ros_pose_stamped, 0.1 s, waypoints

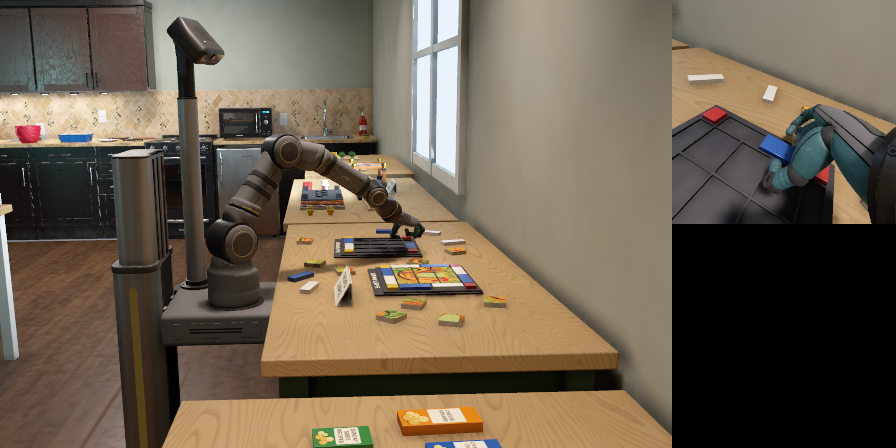R 545 327 39, 1 50 -87, 100 -1 0, 26, tips 12 13 91, 13 66 92, 5 37 58. Base. Camera 256 -1680 476, 4 98 -19, 100 -4 -1
pose: {position: {x: 0.5446, y: 0.3267, z: 0.0393}, orientation: {x: -0.686, y: -0.680, z: -0.185, w: 0.181}}
gripper: {position: 0.0257}
thumb: {thumb_x: 0.0120, thumb_y: 0.0130, thumb_z: 0.0909}
index: {index_x: 0.0132, index_y: 0.0658, index_z: 0.0917}
middle: {middle_x: 0.0050, middle_y: 0.0368, middle_z: 0.0580}
base: {forward: 0.0000, left: 0.0000, turn_left: 0.000}

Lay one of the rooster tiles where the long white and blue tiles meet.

pose: {position: {x: 0.4544, y: 0.3700, z: 0.0474}, orientation: {x: -0.538, y: -0.808, z: -0.133, w: 0.199}}
gripper: {position: 0.0326}
thumb: {thumb_x: 0.0121, thumb_y: 0.0089, thumb_z: 0.0918}
index: {index_x: 0.0130, index_y: 0.0698, index_z: 0.0924}
middle: {middle_x: 0.0050, middle_y: 0.0366, middle_z: 0.0618}
